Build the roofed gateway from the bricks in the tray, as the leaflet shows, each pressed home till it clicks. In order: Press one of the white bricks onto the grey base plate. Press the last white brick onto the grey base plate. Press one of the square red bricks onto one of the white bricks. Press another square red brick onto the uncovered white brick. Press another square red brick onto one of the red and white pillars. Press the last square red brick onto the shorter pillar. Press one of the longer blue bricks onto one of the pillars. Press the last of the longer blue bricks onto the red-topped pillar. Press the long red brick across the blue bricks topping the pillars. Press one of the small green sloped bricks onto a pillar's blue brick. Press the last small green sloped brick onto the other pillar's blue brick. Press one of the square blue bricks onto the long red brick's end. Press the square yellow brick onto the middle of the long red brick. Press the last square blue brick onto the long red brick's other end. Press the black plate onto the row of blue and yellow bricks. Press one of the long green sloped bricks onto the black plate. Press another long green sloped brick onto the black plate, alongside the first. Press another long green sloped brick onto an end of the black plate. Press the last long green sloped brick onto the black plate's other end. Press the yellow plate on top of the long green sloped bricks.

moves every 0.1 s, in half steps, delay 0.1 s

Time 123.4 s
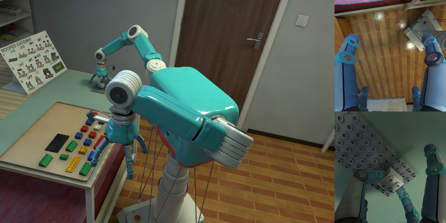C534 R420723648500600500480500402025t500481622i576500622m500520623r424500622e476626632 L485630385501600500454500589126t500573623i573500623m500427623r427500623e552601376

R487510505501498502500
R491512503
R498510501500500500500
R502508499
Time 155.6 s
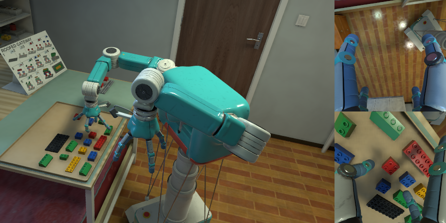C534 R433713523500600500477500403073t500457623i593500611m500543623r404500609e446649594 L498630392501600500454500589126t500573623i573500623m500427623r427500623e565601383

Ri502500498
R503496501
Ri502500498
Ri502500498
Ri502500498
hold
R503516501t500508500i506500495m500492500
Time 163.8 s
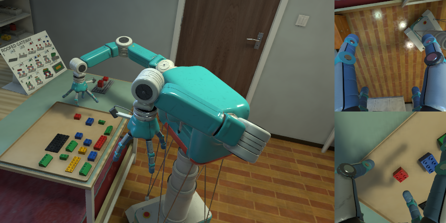C534 R406710569500600500491500400074t500456623i596500608m500543623r406500611e460640618 L498630392501600500454500589126t500573623i573500623m500427623r427500623e565601383

R495516453
R499508477
R502502493
hold
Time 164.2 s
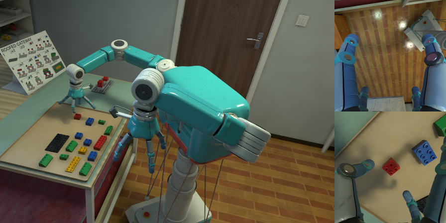C534 R404713560499600500493500400074t500456623i596500608m500543623r406500611e454644611 L498630392501600500454500589126t500573623i573500623m500427623r427500623e565601383

hold
R502530499499502498500t500508500m500492500r497500498
R501560497499504498500t500512500m500488500
R502564499500504500500t500512500m500488500
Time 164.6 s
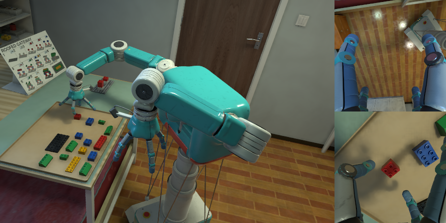C534 R405718560500600500492500400067t500460623i596500608m500540623r405500610e454645611 L498630392501600500454500589126t500573623i573500623m500427623r427500623e565601383

R502546499t500512500m500488500
R503528501t500512500m500488500
R501516502t500512500m500488500
Rt500511500m500488500
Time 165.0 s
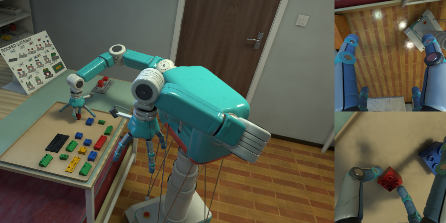C534 R405727560500600500490500400037t500476623i596500608m500526623r404500608e453650609 L498630392501600500454500589126t500573623i573500623m500427623r427500623e565601383

Rt500504498i499500501m500495498r501500500
Rt500511494i497500503m500484492r504500503
Rt500519488i495500504m500472483r505500504
R502494499t500523486i495500504m500468479r505500504
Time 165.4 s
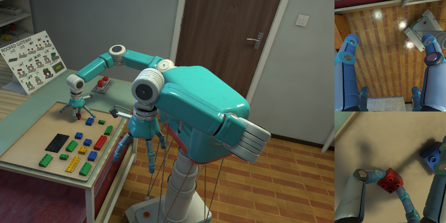C534 R405728560500600500490500400027t500481622i595500610m500521622r406500610e453651609 L498630392501600500454500589126t500573623i573500623m500427623r427500623e565601383

R502470499i495500504r505500504
R502446506t500522487i495500504r505500504
R506436536i495500504r506500504
R512438572499502498500i494500504r506500504
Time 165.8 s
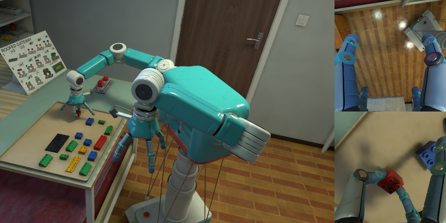C534 R405720561500600500490500400025t500482622i589500615m500520622r412500615e454648610 L498630392501600500454500589126t500573623i573500623m500427623r427500623e565601383

R519454605i494500504r506500503
R524470625500504500500r506500503
R524480633i496500503r506500503
R525482635500504500500
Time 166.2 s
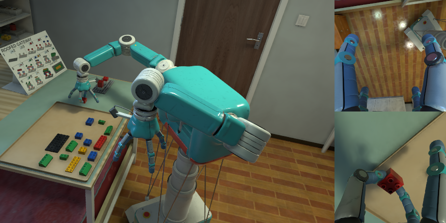C534 R409712584500600500488500401025t500482622i583500619m500520622r419500619e464640623 L498630392501600500454500589126t500573623i573500623m500427623r427500623e565601383

R524482633i499500500r503500502
R524480631502502499500i502500498r503500502
R524482633502504499500
R525484635
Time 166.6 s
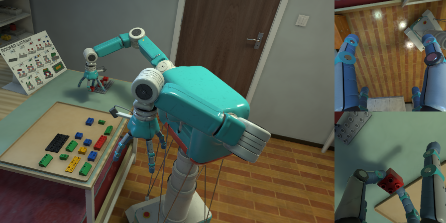C534 R414709613500600500486500401025t500482622i580500621m500520622r423500621e477631633 L498630392501600500454500589126t500573623i573500623m500427623r427500623e565601383

R522488634502502499500
R522490634502502499500
R525494635502504499500
R524496633
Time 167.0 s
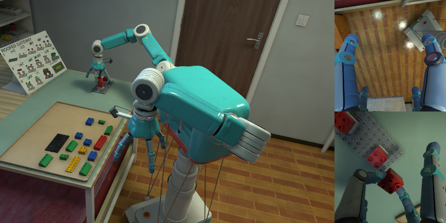C534 R418707642501600501484501401025t500482622i580500621m500520622r424500622e484625636 L498630392501600500454500589126t500573623i573500623m500427623r427500623e565601383

R522504619502502499500
R519512605502502499500
R514516580501502502500
R511518556501502502500
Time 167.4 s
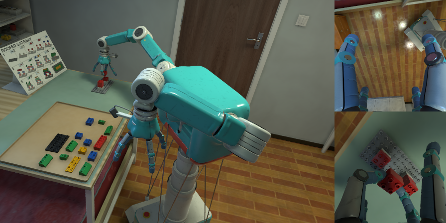C534 R423709666501600501482502402025t500482622i580500621m500520622r424500622e484628636 L498630392501600500454500589126t500573623i573500623m500427623r427500623e565601383

R506522530
R503526509
R501520502
R502510499
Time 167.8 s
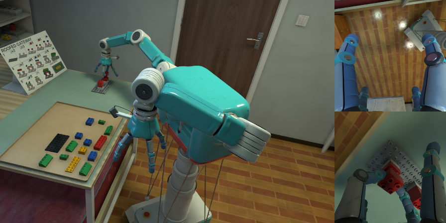C534 R424714672500600501481501402025t500482622i580500621m500520622r424500622e481633636 L498630392501600500454500589126t500573623i573500623m500427623r427500623e565601383

hold
hold
hold
R501504502496500501500
R499512503492498503500
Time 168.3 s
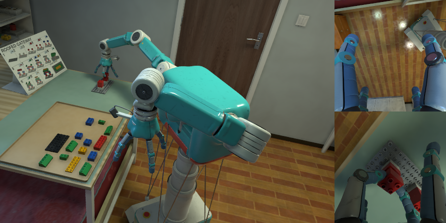C534 R424715672500600502481502402025t500482622i580500621m500520622r424500622e481634636 L498630392501600500454500589126t500573623i573500623m500427623r427500623e565601383

R500512500
R500508500498500501500
R502508499
R503514501
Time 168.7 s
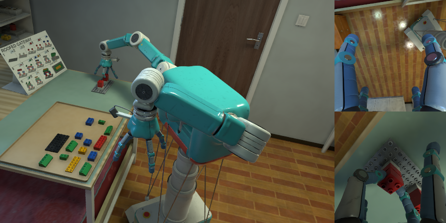C534 R423718672499600498482498402025t500482622i580500621m500520622r424500622e480636636 L498630392501600500454500589126t500573623i573500623m500427623r427500623e565601383

R503520501
R502524499t500520488r501500500
hold
R502518499
